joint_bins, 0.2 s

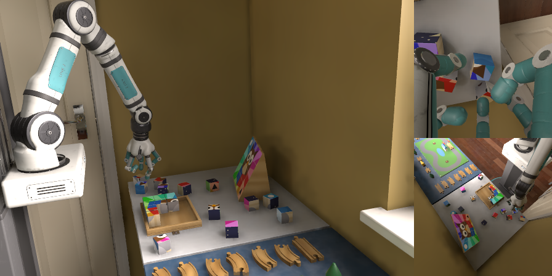R joints -37 23 128 31 27 -107, 359 302 104, -8 23 -97, -43 87 25, 51, tips 0 -47 147, 26 -8 108, 16 21 146, -16 21 147, -25 -8 108. Torso joints 632. Base. Camera 258 -1185 631, 24 93 -27, 96 -26 -6

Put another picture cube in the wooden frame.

107 146 98 105 140 153 81 128 128 128 128 128 128 128 128 128 128 128 128 128 128 128 128 128 128 128
